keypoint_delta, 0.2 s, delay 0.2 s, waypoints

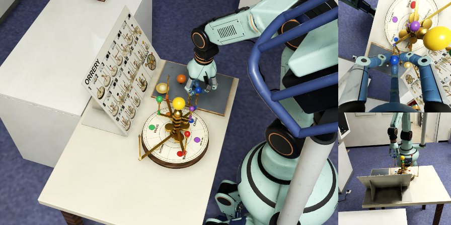R 145 1033 830, 0 100 0, -94 0 35, 24, tips 0 -20 145, 18 10 145, -17 10 146. Base. Camera 1265, 4 82 58, 100 -4 0

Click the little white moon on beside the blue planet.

R501489499502500501494500503t500501500i500500500m501500500 B499500500
